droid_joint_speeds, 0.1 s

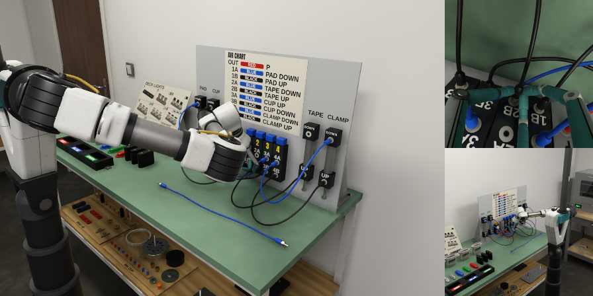R joints 62 42 -78 98 42 -70 -18, 721 -200 85, 50 0 -87, 17 98 10, 9, tips 0 -13 199, 10 6 198, 3 7 196. Torso joints 494. Base. Camera -223 -933 668, 67 63 -38, 69 -72 1

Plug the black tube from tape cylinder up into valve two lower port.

[0.00, 0.00, 0.00, -0.03, 0.00, 0.02, -0.01, 0.87, 0.000, 0.000, 0.000, 0.000, 0.000, 0.000, 0.000, 0.000, 0.000, 0.000, 0.000, 0.000, 0.00]
